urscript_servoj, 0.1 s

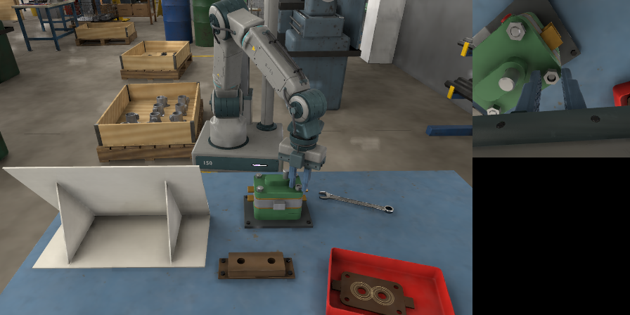R joints -6 27 31 100 -17 57 -112, 495 248 122, 0 -1 -100, 41 91 0, 24. Torso joints 451. Base. Camera 1234 164 635, -86 -10 -51, -11 99 -1
servoj([-0.1063, 0.4748, 0.5438, 1.7470, -0.2904, 1.0021, -1.9549])
rq_move(199)
set_torso([0.451])
set_base([0.000, 0.000, 0.0000])

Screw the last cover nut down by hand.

servoj([-0.0531, 0.4874, 0.6158, 1.7520, -0.3322, 1.0077, -2.2346])
rq_move(255)
set_base([0.000, 0.000, -0.0001])
